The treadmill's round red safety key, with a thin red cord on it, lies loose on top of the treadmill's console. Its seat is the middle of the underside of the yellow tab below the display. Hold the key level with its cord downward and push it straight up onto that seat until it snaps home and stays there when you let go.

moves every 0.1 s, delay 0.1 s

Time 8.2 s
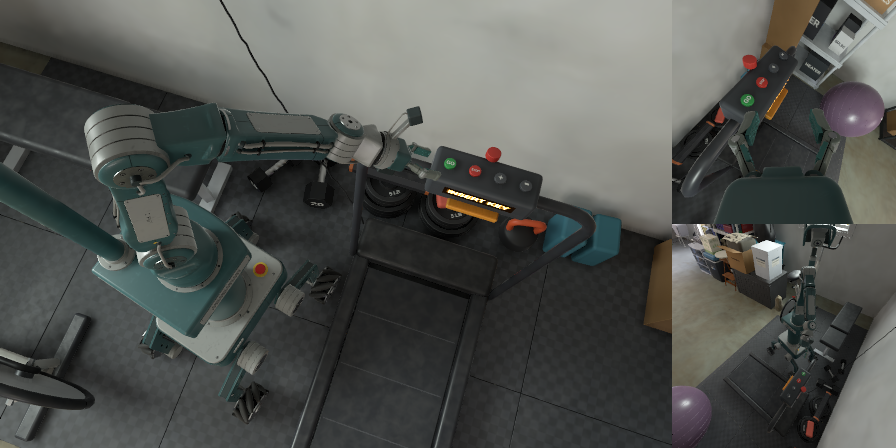C571 R552723356589544490510460409055

R528515536494515491500
R526513532495515490500
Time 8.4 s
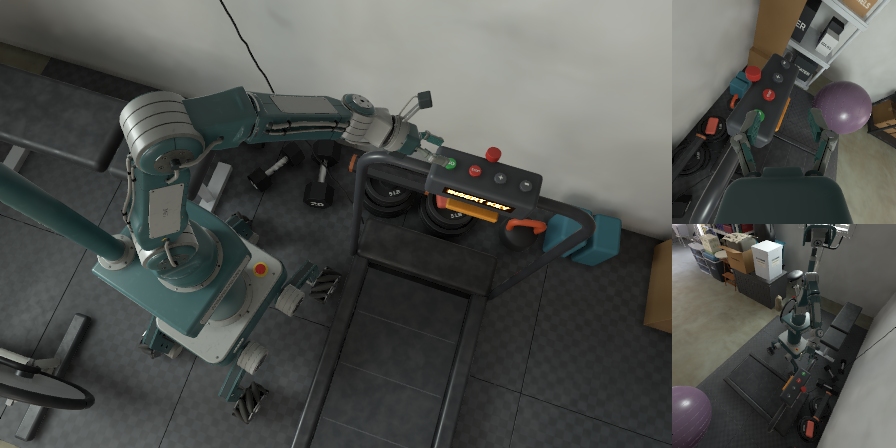C571 R557725362590539481500457410052

R524512529495514489500
R522512525496514489500
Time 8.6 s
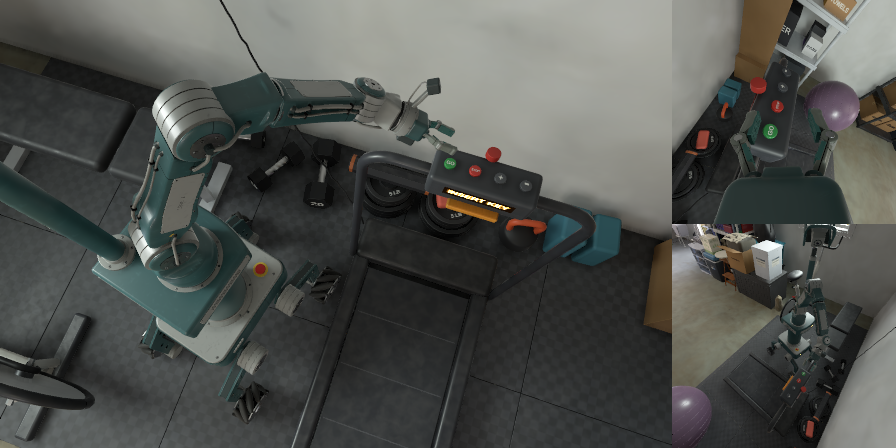C571 R564728370590530467484453413052

R520511521497514488500
R518511518498514488497
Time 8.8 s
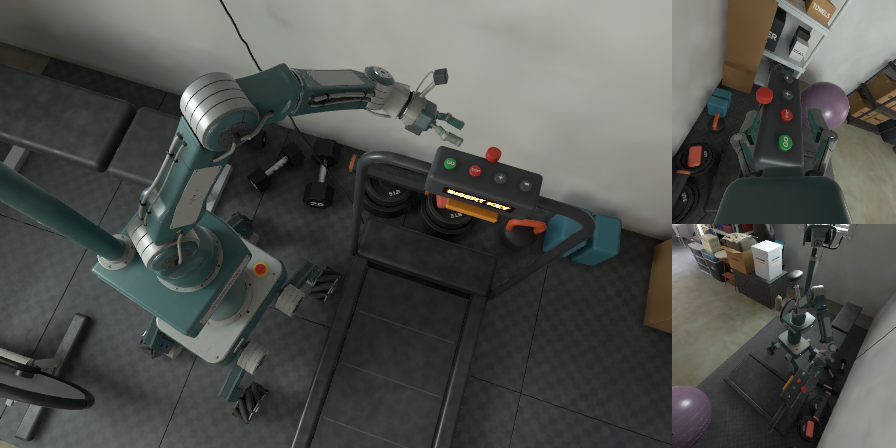C571 R568730374588524460474453416052

R517510514498514488500
R516510512499514487500
